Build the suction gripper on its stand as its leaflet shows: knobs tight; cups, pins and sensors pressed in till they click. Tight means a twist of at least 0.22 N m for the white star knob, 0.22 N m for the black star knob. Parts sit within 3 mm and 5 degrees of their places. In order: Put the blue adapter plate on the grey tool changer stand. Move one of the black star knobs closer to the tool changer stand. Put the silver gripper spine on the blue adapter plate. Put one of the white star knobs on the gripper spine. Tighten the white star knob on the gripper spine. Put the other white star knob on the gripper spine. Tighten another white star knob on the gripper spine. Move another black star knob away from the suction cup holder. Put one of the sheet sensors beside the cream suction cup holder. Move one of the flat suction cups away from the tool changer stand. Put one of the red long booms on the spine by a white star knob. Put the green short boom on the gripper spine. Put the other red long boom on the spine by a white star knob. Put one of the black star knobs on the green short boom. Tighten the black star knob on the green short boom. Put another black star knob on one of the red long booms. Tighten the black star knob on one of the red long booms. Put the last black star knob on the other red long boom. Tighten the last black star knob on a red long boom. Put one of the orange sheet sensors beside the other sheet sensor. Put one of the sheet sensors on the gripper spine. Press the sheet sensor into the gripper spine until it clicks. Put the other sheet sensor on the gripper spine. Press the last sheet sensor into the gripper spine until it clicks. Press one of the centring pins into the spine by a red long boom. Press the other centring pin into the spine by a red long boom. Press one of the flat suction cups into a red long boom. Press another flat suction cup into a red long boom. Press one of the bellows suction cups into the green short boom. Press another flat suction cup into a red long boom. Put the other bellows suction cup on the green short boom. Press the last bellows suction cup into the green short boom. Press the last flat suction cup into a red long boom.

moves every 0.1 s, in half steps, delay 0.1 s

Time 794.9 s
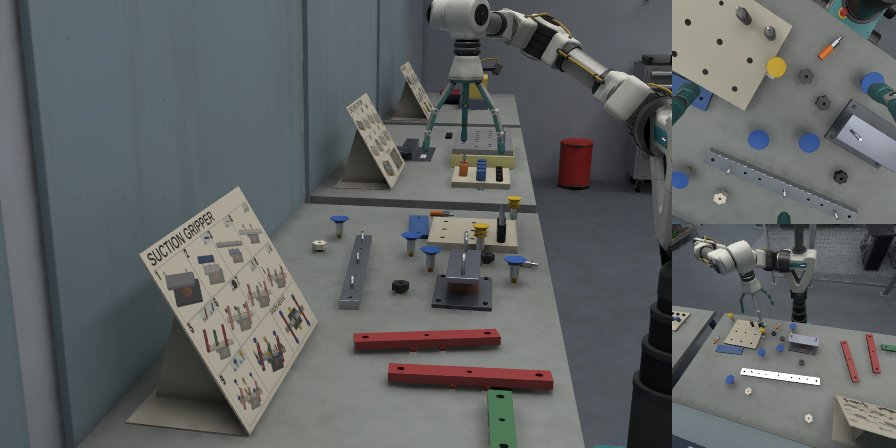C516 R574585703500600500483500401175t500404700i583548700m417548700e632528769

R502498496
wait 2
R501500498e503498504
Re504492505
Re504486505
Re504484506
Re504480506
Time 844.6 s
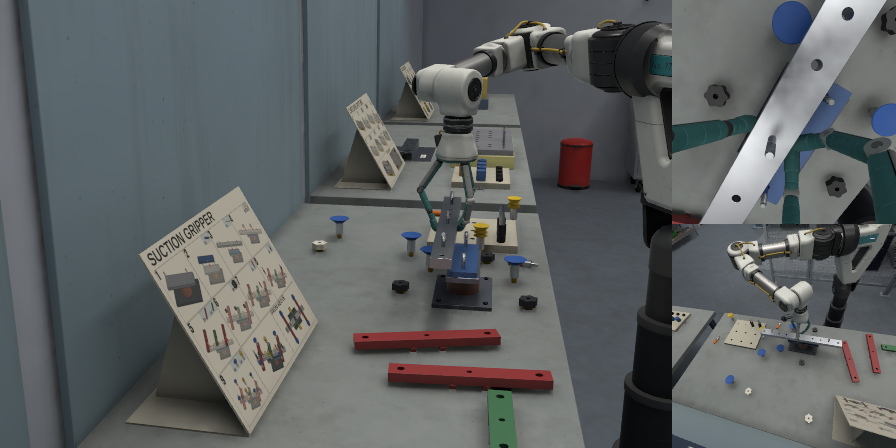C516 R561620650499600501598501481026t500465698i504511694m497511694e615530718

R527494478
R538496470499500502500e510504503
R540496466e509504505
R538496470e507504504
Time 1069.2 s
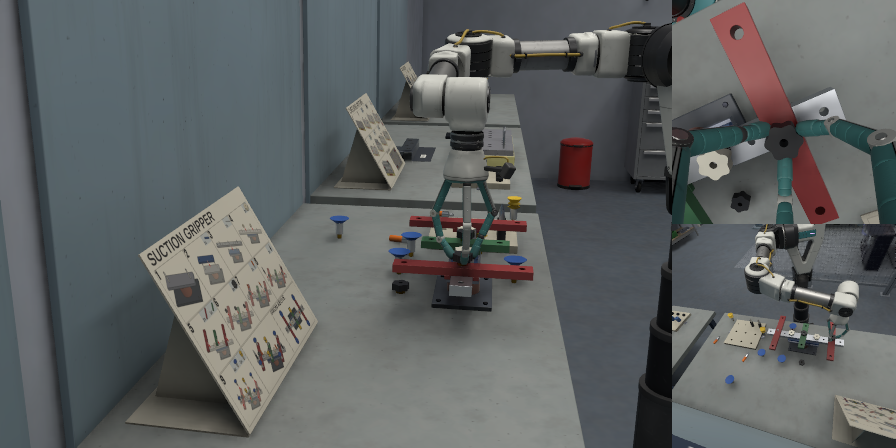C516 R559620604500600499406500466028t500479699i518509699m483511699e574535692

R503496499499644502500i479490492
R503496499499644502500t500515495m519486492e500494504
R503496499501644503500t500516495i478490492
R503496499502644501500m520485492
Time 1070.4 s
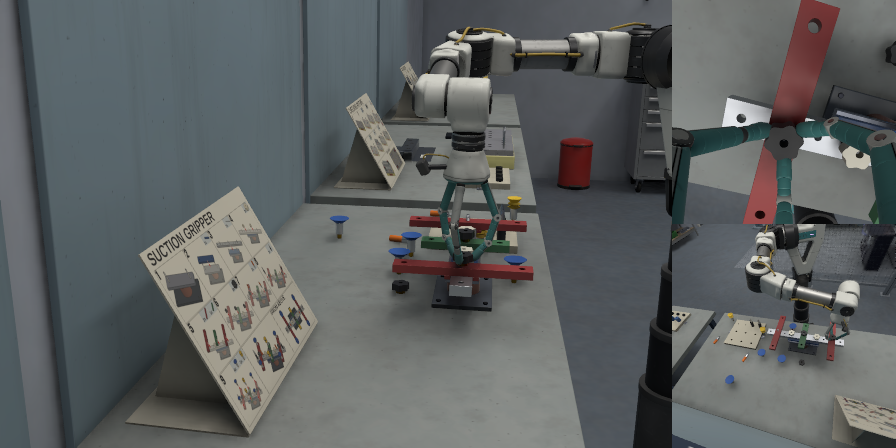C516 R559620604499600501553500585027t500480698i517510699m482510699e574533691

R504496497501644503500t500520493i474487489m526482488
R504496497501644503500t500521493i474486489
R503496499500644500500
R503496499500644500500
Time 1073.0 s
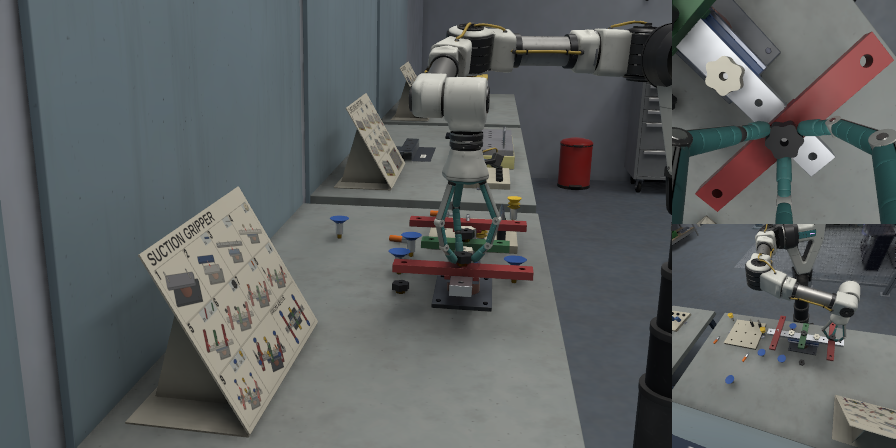C516 R559620604501600501511501401032t500478698i519511699m481511699e574531690

R504498497500378500500t500496500i503502500m497502500
R504498497500362500500t500498500
R503498499500358500500
R503498499500356500500
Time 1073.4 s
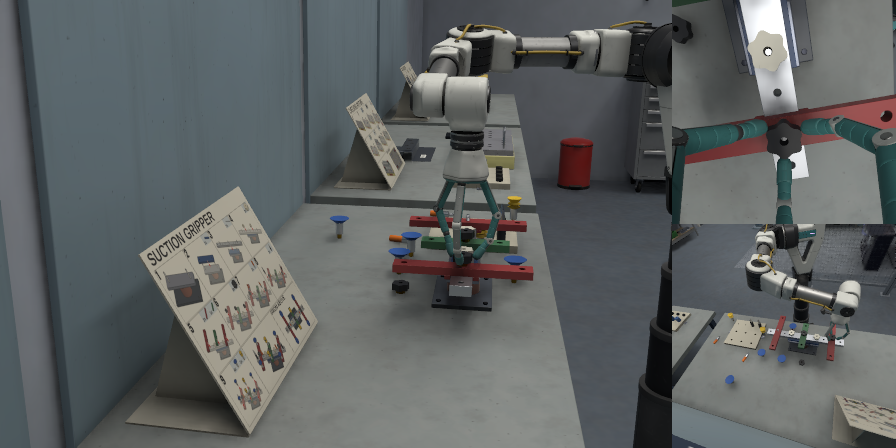C516 R559620604500600501570501429038t500475699i522513699m478513699e574532690

R503500499501356498500t500499500i501500500m499500500
R503498499501356498500t500498500i502501500
R504498497500356500500t500497501m498501500e500498500
R504498497500356500500
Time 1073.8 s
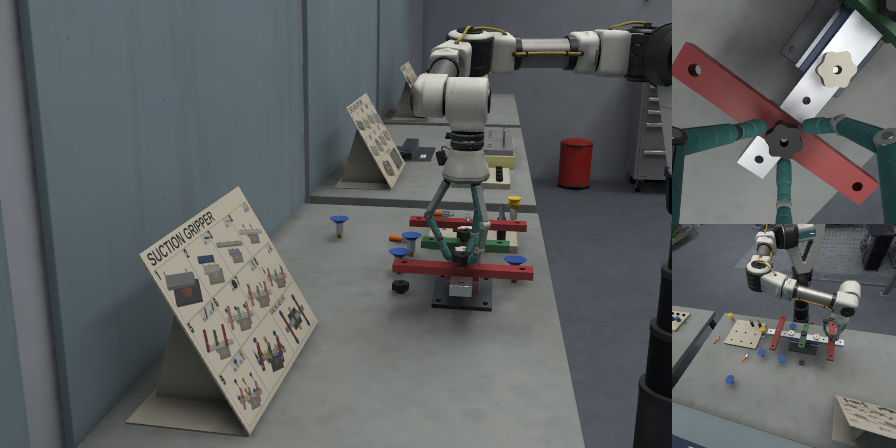C516 R559620604500600502600500504041t500474699i524514699m477513699e574533690

R503498499500356500500
R503498499500356500500
R503498499500356500500
R503498499500356500500
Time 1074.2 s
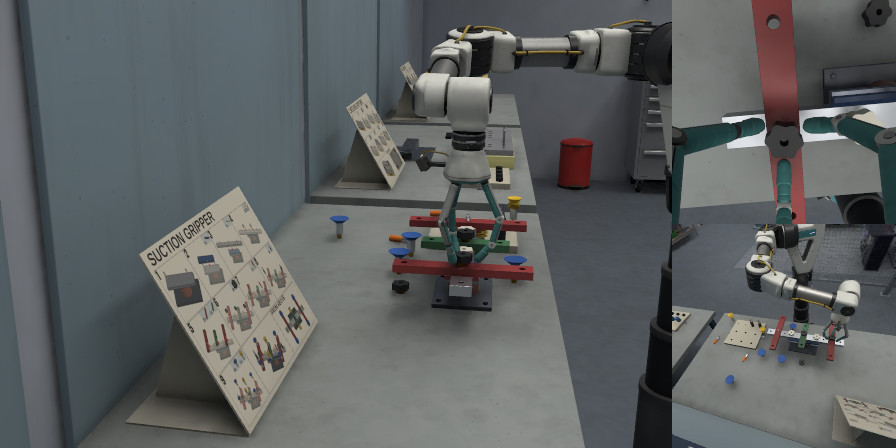C516 R559620604499600501564500576044t500472700i524514699m475514699e574532690

R503498499500356500500
R503498499501358498500
R503498499501358498500
R503498499500356500500
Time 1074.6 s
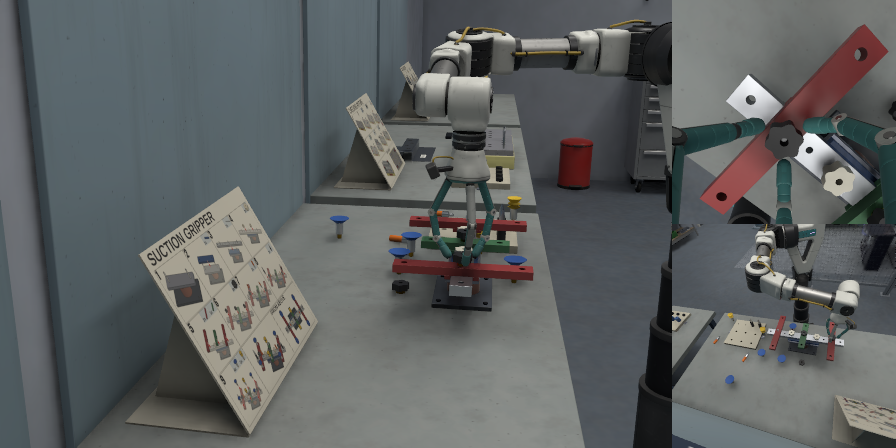C516 R559620604499600500488499599044t500472700i524514699m475514699e574533691

R503498499500356500500
R503498499500356500500
R503498499501356498500
R503498499501356498500
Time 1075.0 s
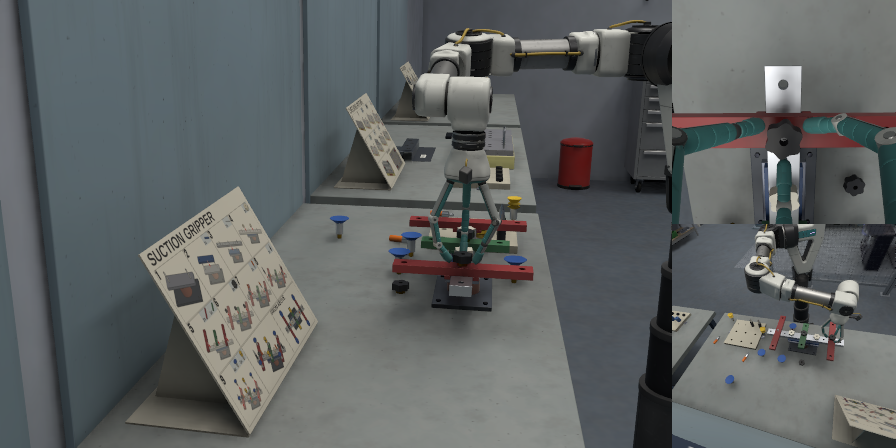C516 R559620604499600500418499558044t500472700i524514699m475514699e574534692

R503498499501356498500
R503498499500356500500
R501498498500356500500e499500497
R501498498501364498500
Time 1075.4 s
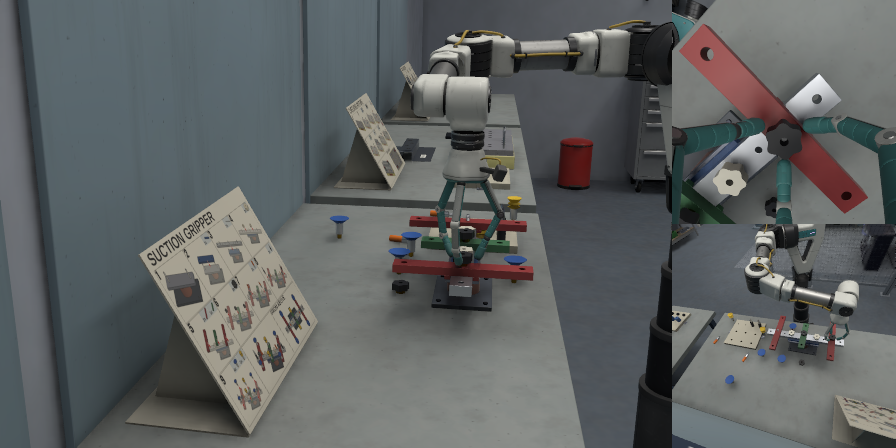C516 R559620604500600500402500479044t500472700i524514699m475514699e574535692

R504498497501402498500
R504496497
hold
hold
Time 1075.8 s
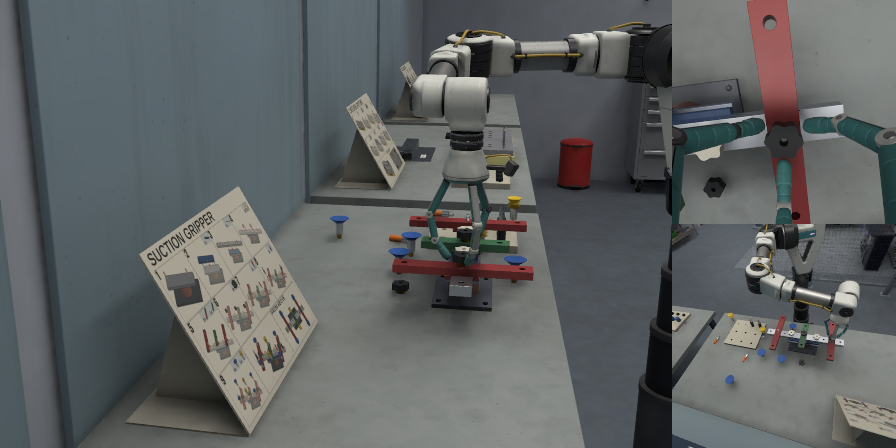C516 R559620604501600500426501433044t500472700i524514699m475514699e574535691

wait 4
R503500499
hold
hold
Rt500506500i496497500m504497500
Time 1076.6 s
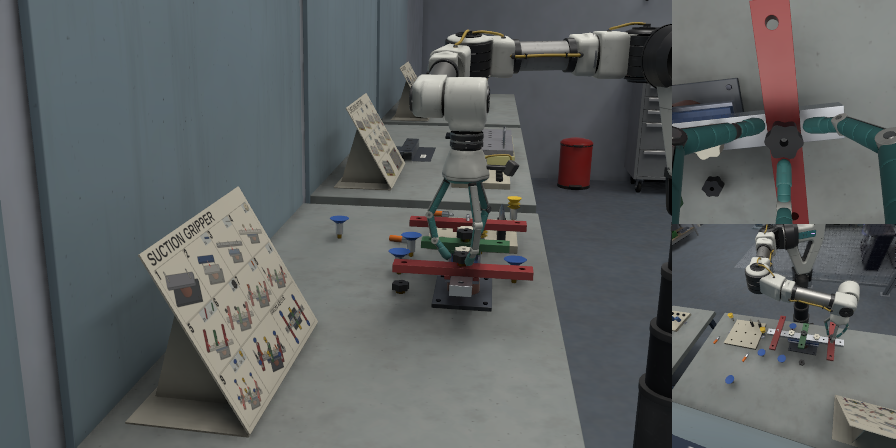C516 R559620604501600500426501432044t500472700i524514699m475514699e574535691

R504498497500508500500t500511500i491495500m509495500
R504498497500544500500t500504499i495497499m505497499
R504498497499586502500t500511497i486492496m514492496
R503498499499618502500t500518493i477487491m523486491
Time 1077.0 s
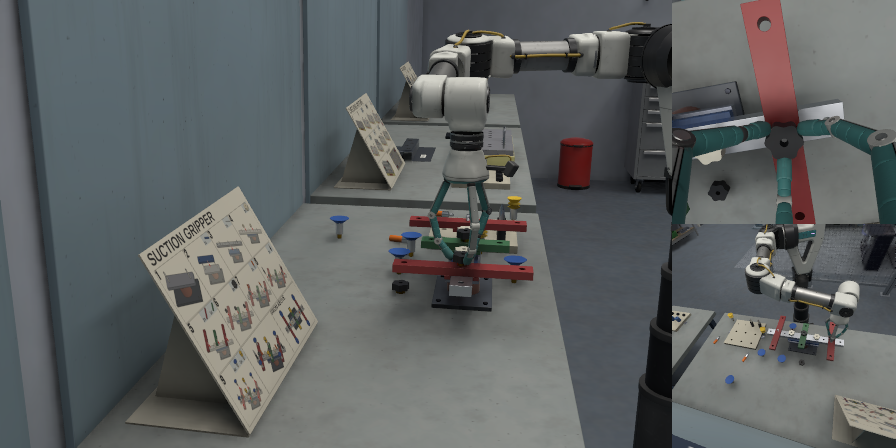C516 R559620604501600500418501442031t500478699i519510699m481512699e574535691

R503498499499632502500t500523492i472485489m527482489
R503498499500636500500m526482488
R503498499500636500500e500494500
R503498499500638500500
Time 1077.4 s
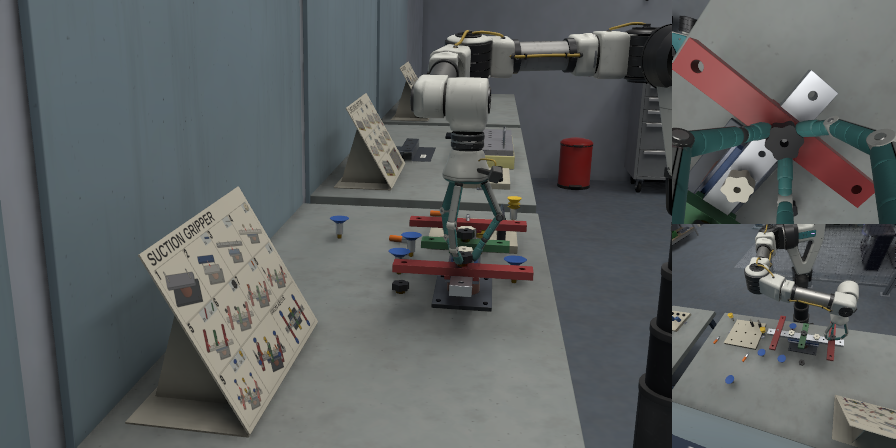C516 R559620604500600499401500513027t500480698i518509699m483511699e574535692

R503498499501638503500i472486489
R503498499501638503500
R503498499502638501500
R503498499500638500500i472487489m525481489
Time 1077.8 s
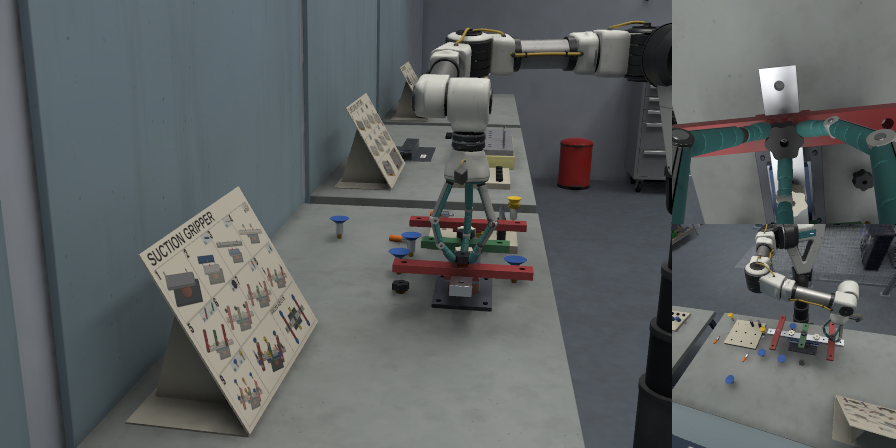C516 R559620604499600500439500579027t500480698i518509699m483511698e574534691

R503498499500638500500
R503498499499638502500
R504498497501638503500e500496496
R504498497501638503500
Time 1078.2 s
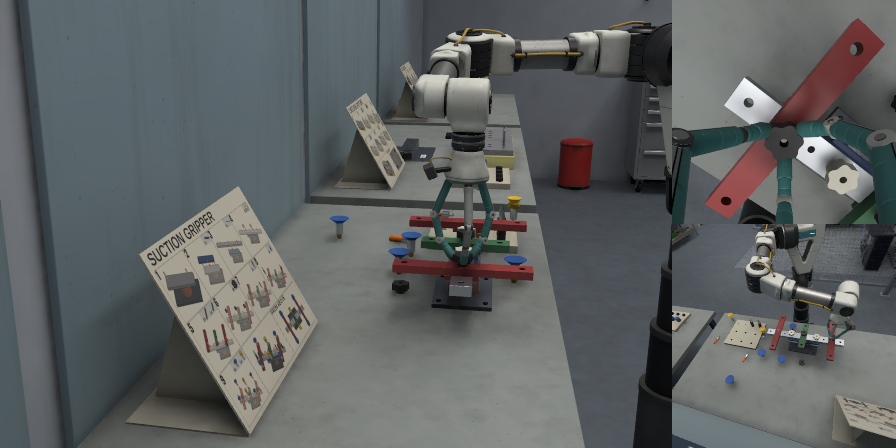C516 R559620604499600500514500599027t500480698i517509698m483511699e574534691

R504498497500638500500
R504498497500638500500t500521493m525480488
R504498497500638500500e500494496
R504498497502638501500
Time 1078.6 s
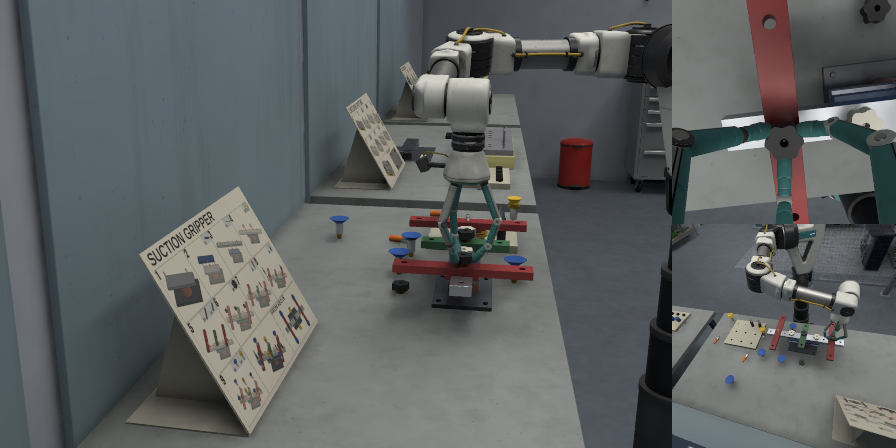C516 R559620604500600501580500559027t500480698i517510698m483510698e574533690

R504496497501638503500
R504498497499638502500
R504498497499630502500
R503498499500594500500
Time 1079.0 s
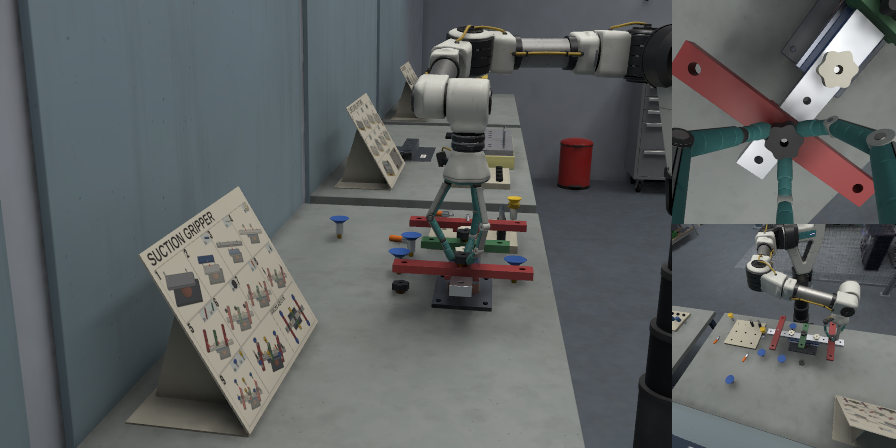C516 R559620604500600501599500485027t500480698i518508699m483511698e574532690

Rt500521493i470489488m522478489
R503498499500520500500
Ri468492488m519475489
hold
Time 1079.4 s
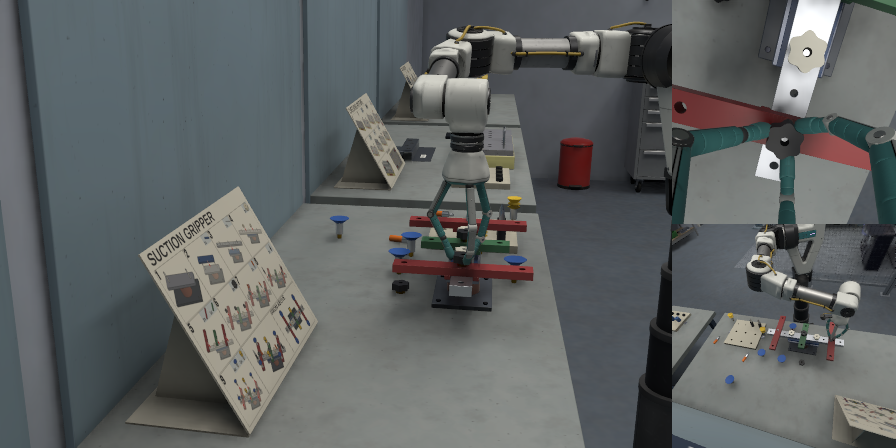C516 R559620604500600501589500455027t500480698i520507699m485512698e574532690

hold
R503496499502518501500i467493488m519474489
R503496499502532501500
R503498499500544500500m518473488
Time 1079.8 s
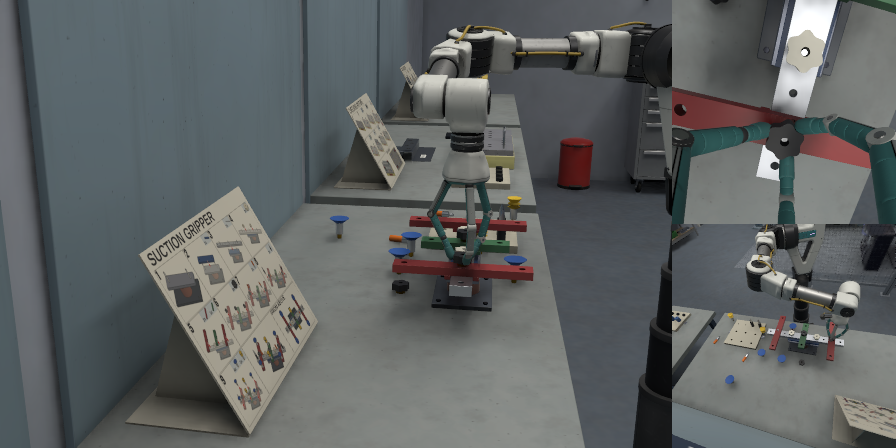C516 R559620604500600501587501452027t500480698i519507699m485512698e574532690

R503498499500546500500
R504498500500536500500i466494487m518472488
hold
Ri465495487m517470488
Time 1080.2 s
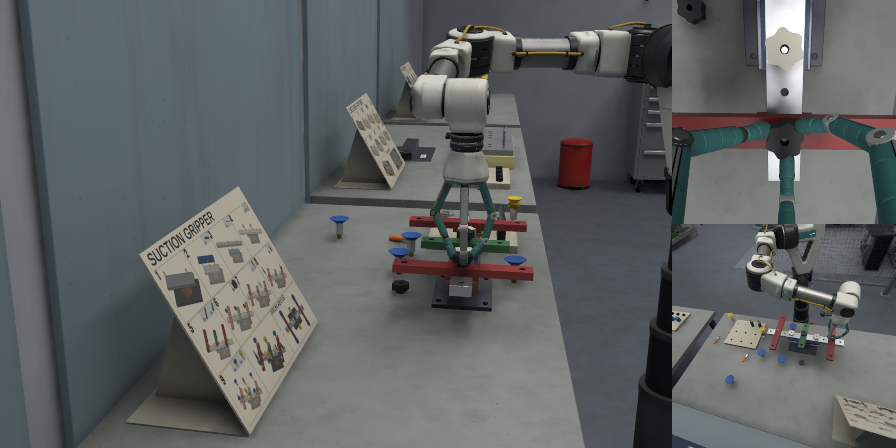C516 R559620604501600501575500434027t500480698i520507699m485512698e574532690

hold
Rt501521493i465496487m516470488
hold
R503496499t500511497i483496495m511488495
Rt500501500i500500501m501500500
Rt500499500i501501500m499500500
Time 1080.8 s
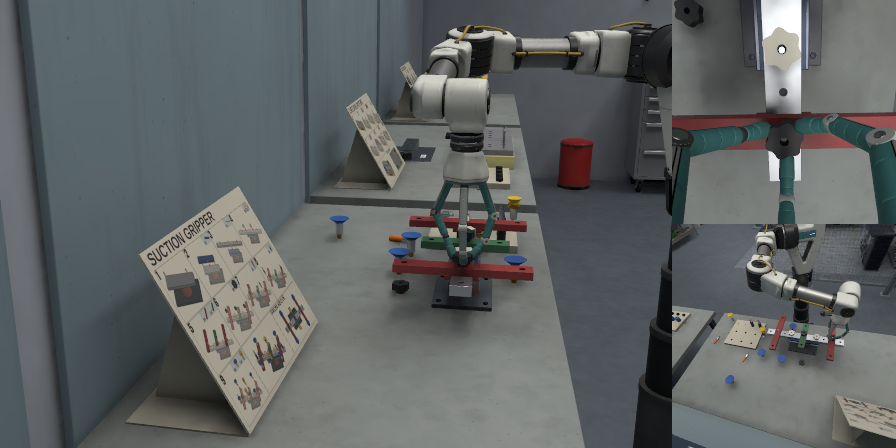C516 R559620604501600501574500433028t500479698i520507699m485513698e574532690

R504496500t500498500i501501500m498500500
Rt500498500i501502500m498499500
Rt500498500i502502500m498500500
Rt500497500i503502500m496501500
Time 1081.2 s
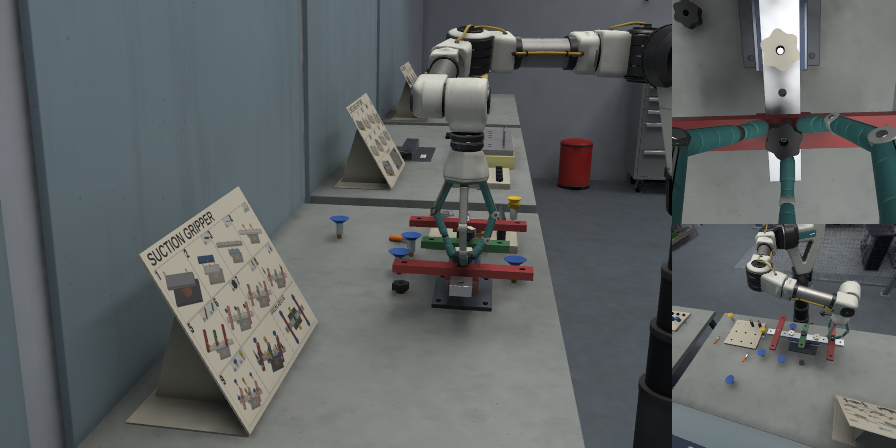C516 R559620604501600501573500432034t500476699i522508699m482514699e574532690

hold
R503492499i501502500m497501500
R500468500500496500500t500494500i505505500m493502500
R498444504500488500500t500494500i505506500m493502500
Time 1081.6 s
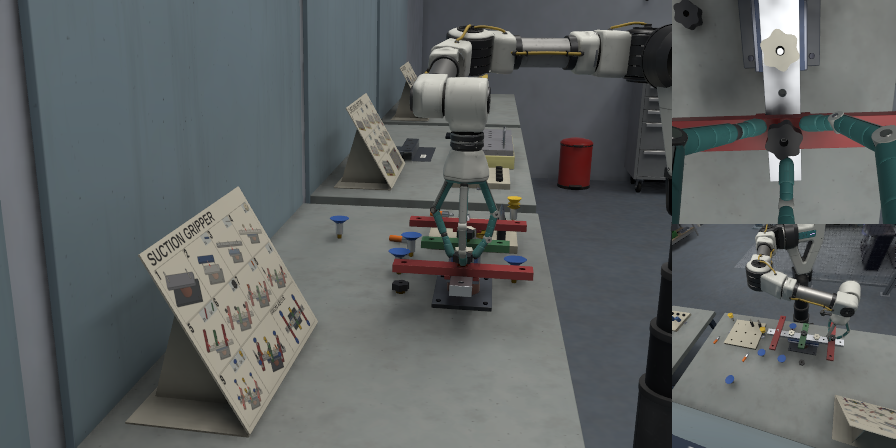C516 R559620604501600501573500432040t500473699i524511699m479515699e574532690

R490434520500460500500i504505500
R481446537500430500500t500498500
R472468551500408500500
R470488554500400500500m499500500
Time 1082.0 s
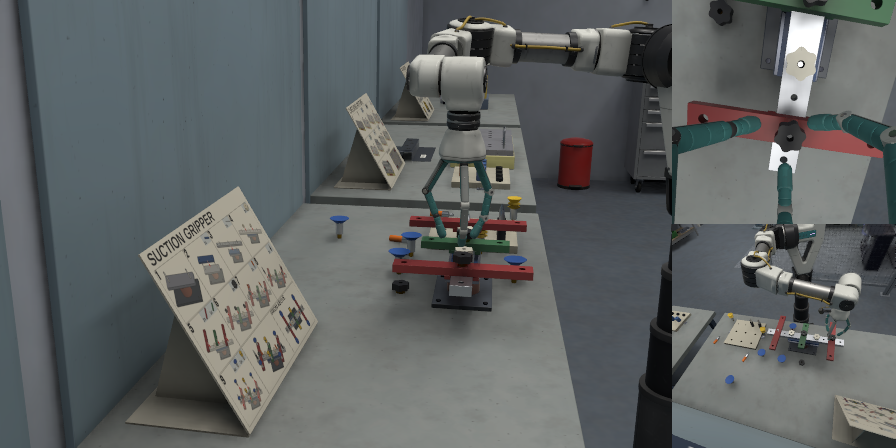C516 R557610608500600501588500452053t500467699i529516699m472517699e574528693

R469504556500396500500
R471510557501396498500
R469510556500396500500t500499501m500500501e505506547
R469510556500396500500
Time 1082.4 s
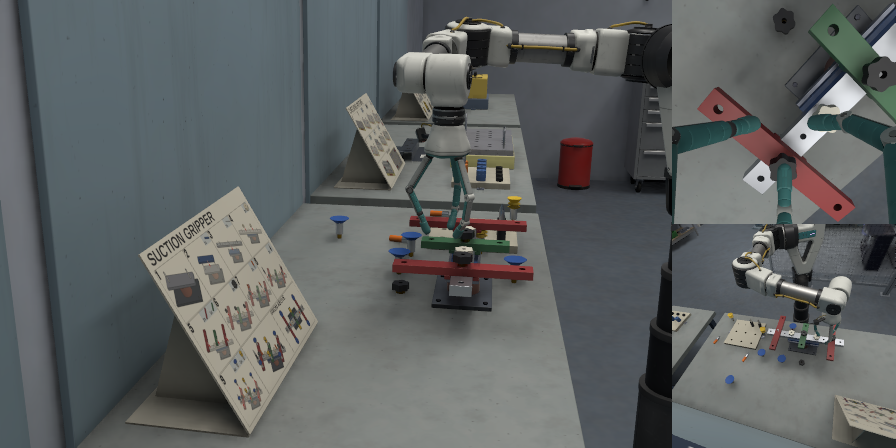C516 R551611618500600501600500510054t500467699i529516699m471517699e574529702

R469510556500394500500
R469512556502394501500
R469512556502394501500
R469510556500396500500
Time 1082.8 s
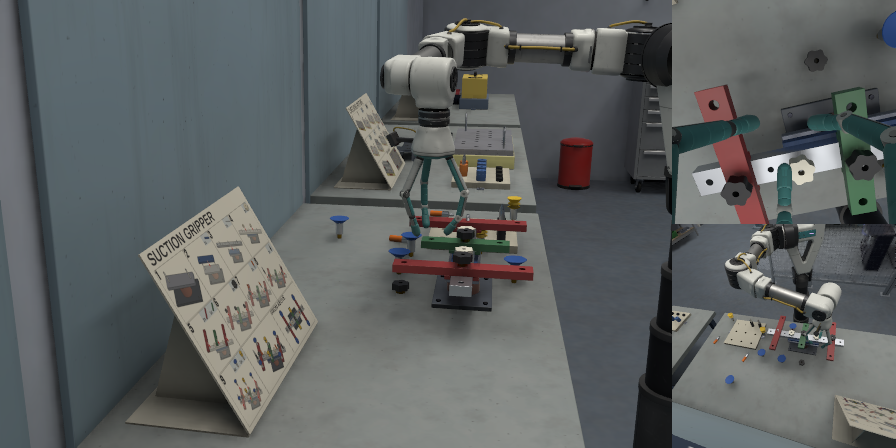C516 R546613628499600501576500565054t500466700i529516699m471517700e575530709

R470510554500396500500
R469510556500396500500
R469514556500394500500
R470520554500396500500
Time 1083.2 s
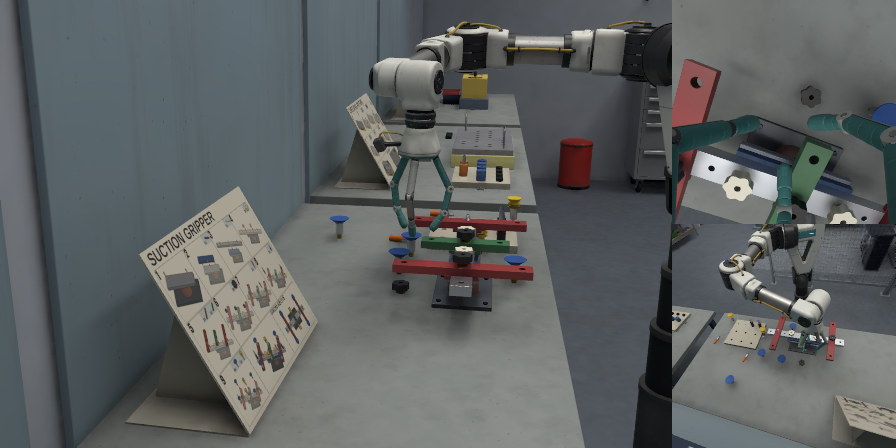C516 R540615637499600501526500597054t500466700i529516699m471517700e577531717

R472542551500404500500
R476566544500416500500
R485590530500442500500e503538508
R493600514
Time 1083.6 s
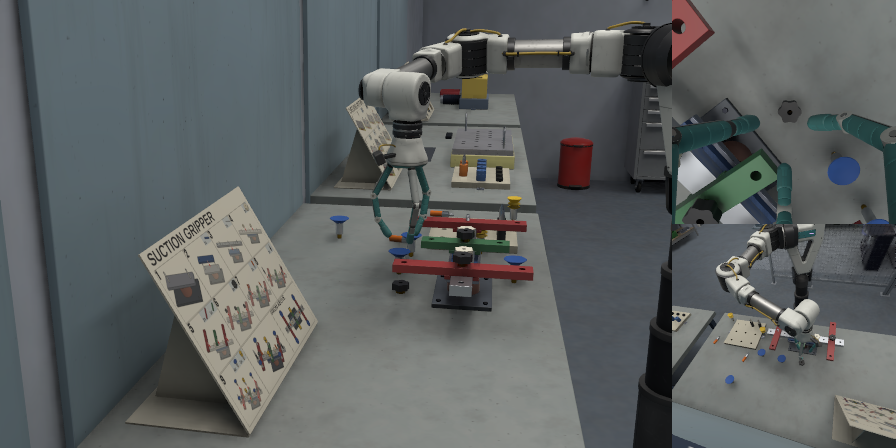C516 R535623646499600500473500596054t500466700i529516699m471517700e579535722

R500592504
R503574499
R504544500
R503520499
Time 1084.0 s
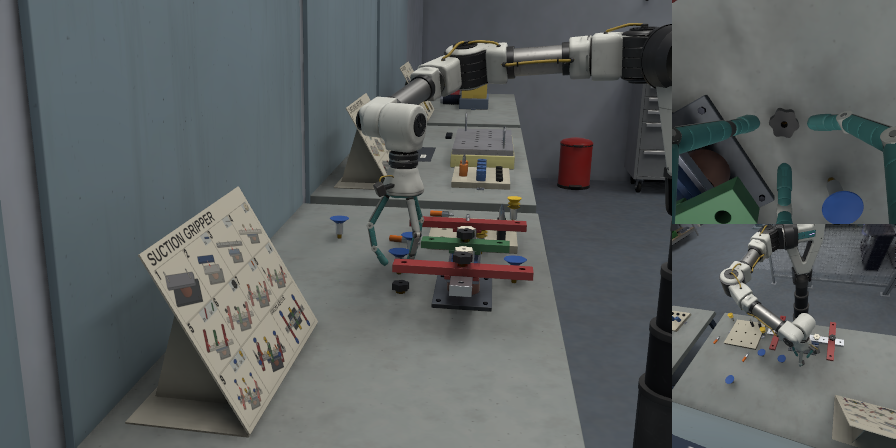C516 R534638647500600500465500594054t500466700i529516699m471517700e579542721

R503504499
hold
hold
hold
R501520498500498500500
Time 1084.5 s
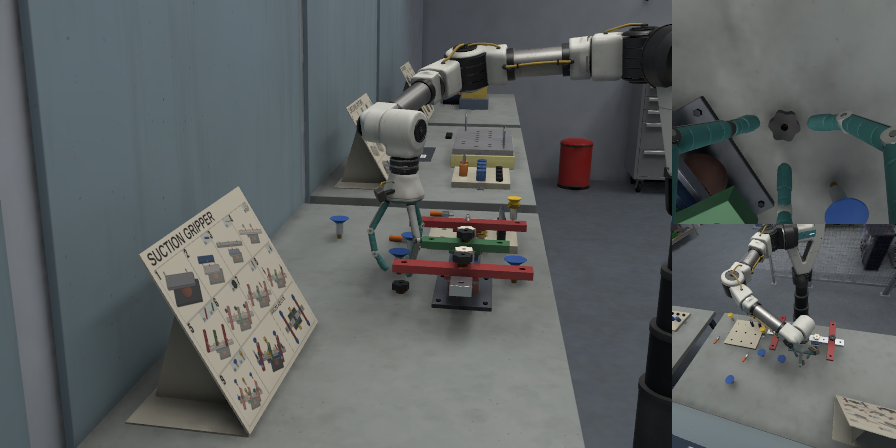C516 R534640647499600500465500594054t500466700i529516699m471517700e579543721

R499540497
R501554498
R501552498
R503534499
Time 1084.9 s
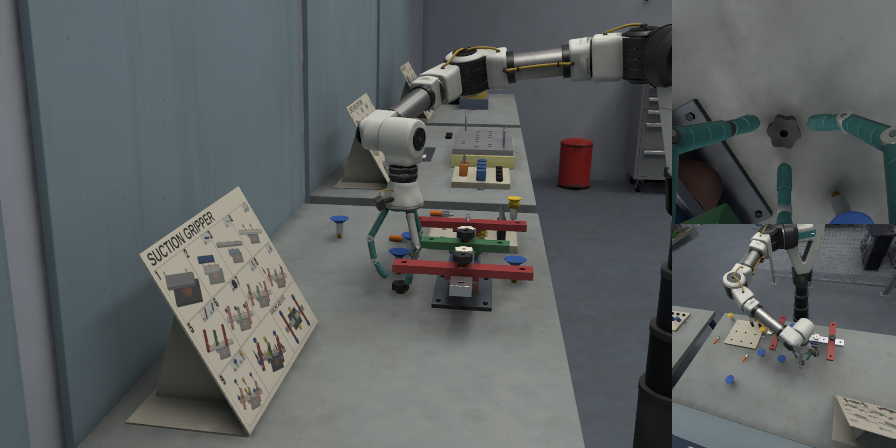C516 R534645647500600500464500593054t500466700i529516699m471517700e579546720

hold
hold
hold
hold
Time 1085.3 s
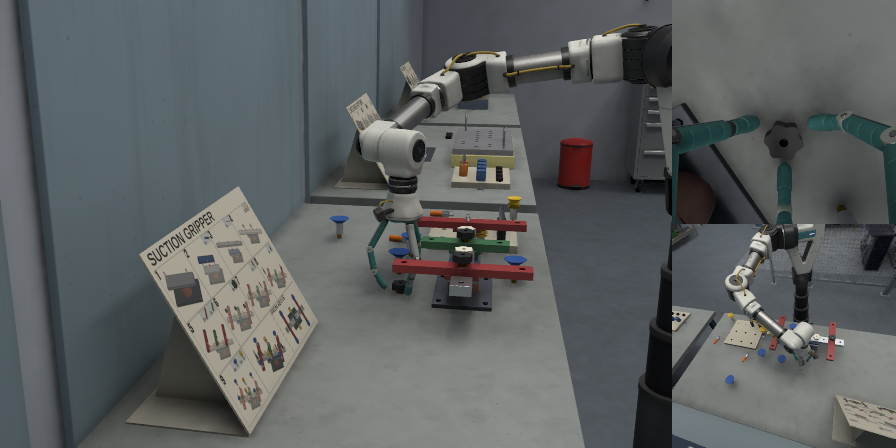C516 R534650647499600500464500593054t500466700i529516699m471517700e579548719

Rt500506500i495498500m505496500
Rt500512500i490495500m510494500
Rt500513500i490494500m511493500
Rt500506500i491494501m505497500
Rt500512496i486492496m515491495
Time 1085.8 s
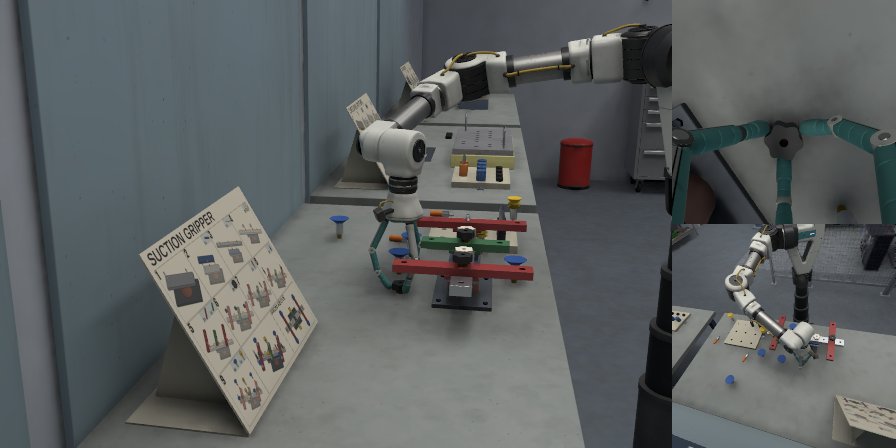C516 R534650647499600500464500593032t500478700i520511699m481511700e579548719

Rt500529488i465480483m536479482
Rt500541481i452472471m550471470
Ri452472471m550471470
R504486497i451471469m550470469
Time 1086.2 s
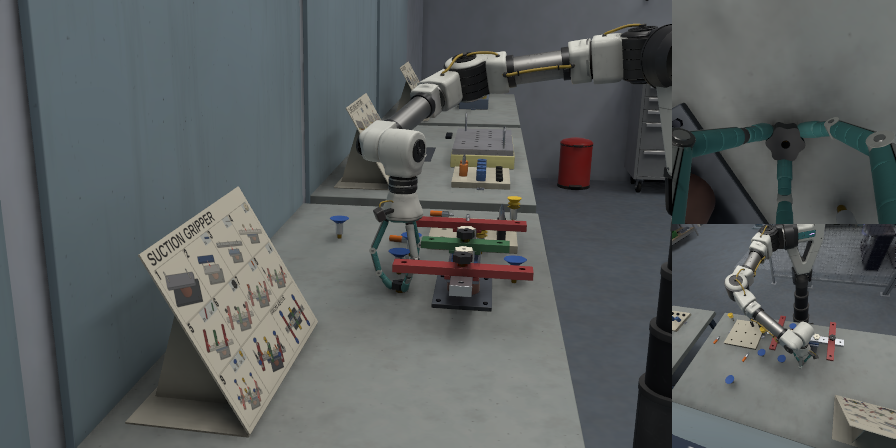C516 R534650647499600500464500593026t500482698i517511699m483511699e579548719

R502466496t500538482i450470468m551468468
R502450496t500539482i449469467m552468467
R503446499t500540482m553468466
R503458499t500541481i448468465m554467465
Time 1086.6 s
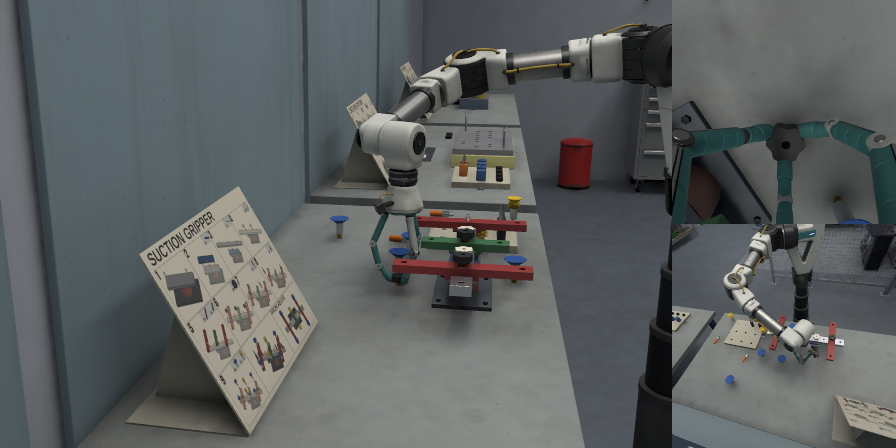C516 R534645647499600500464500593026t500483697i517511699m483511699e579546720

R503474499i447468464m555467463
Rt500542480i446467463m556466463
hold
hold
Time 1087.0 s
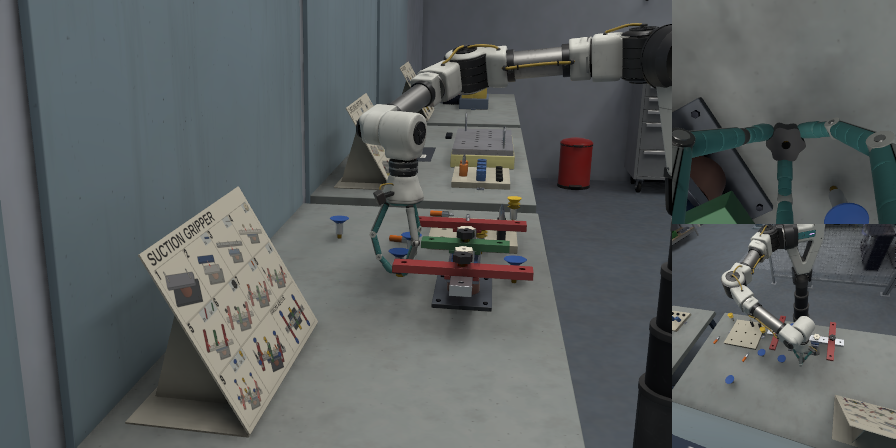C516 R534641647499600500464500593026t500483697i517511699m483511699e579544721

R503472499500480500500
R504444502500460500500
R510414507499436502500
R520402517499420502500
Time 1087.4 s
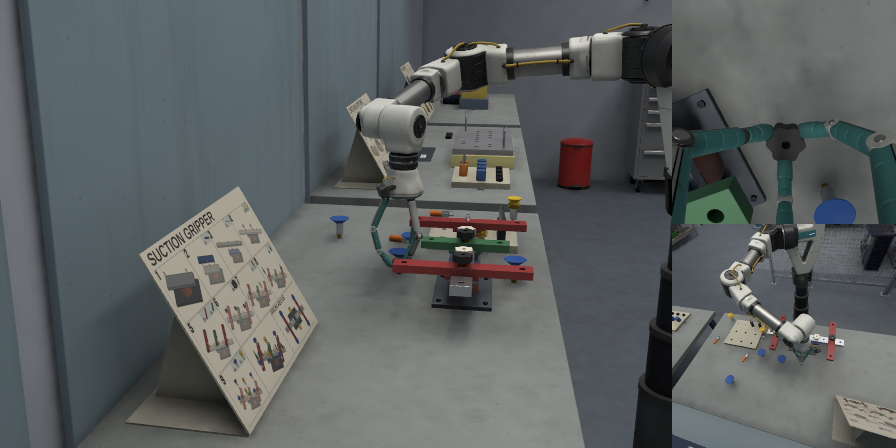C516 R534636647499600499452500588026t500483697i517511699m483511699e579542722

R533404528499408502500
R544414542500404500500
R559432557500404500500e533464575
R570448569500404500500
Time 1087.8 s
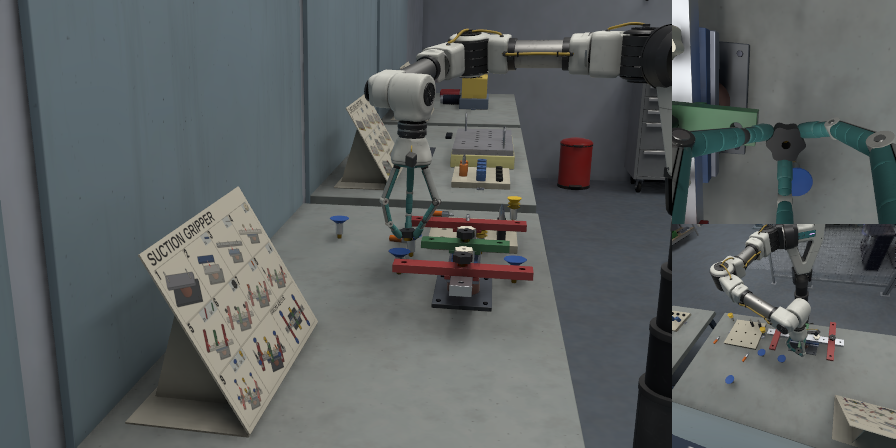C516 R539621652498600498415500552026t500483697i517511699m483511699e581536730

R583462580499404502500
R590472588499404502500t500541481i445467462m556466462
R592476592501404503500
R591480591502406501500
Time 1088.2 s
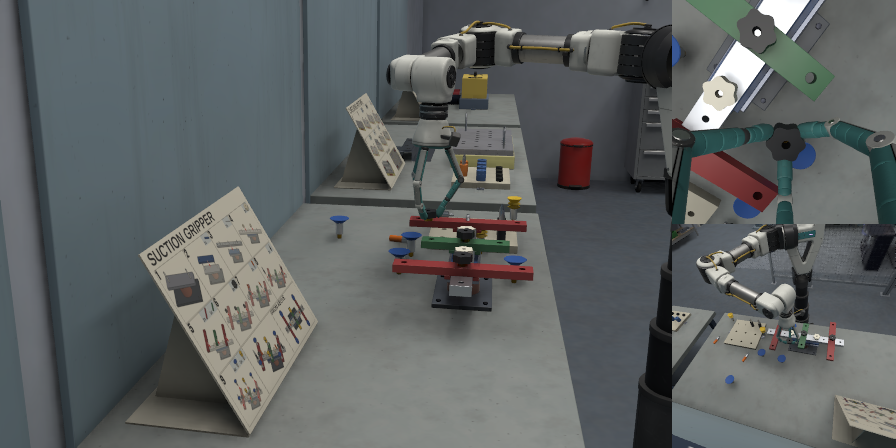C516 R552615666498600497400498500026t500483697i517511699m483511699e590532746

R587484585502408501500
R580490577502414501500
R564500559502426501500e564502564
R544508541502444501500
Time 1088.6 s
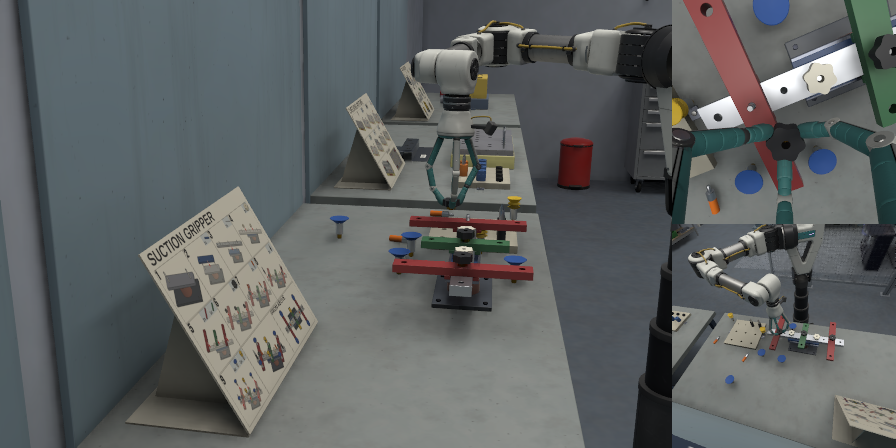C516 R566613680498600496414496450026t500483697i517511699m483511699e603532761

R524508519500466500500
R512504506501484498500
R504500500
hold
